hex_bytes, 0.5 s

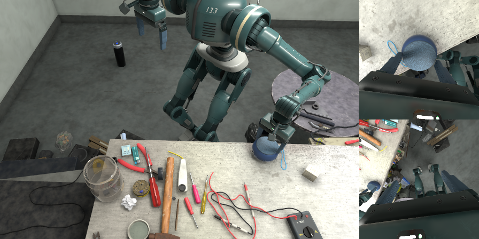R -95 522 805, 0 100 0, -69 0 73, 110. L 355 827 567, -1 100 0, -70 -1 72, 85. Camera 1699, 1 77 64, 100 -1 0

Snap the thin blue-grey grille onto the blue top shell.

80080080080080080000082E7F47F9800800800615
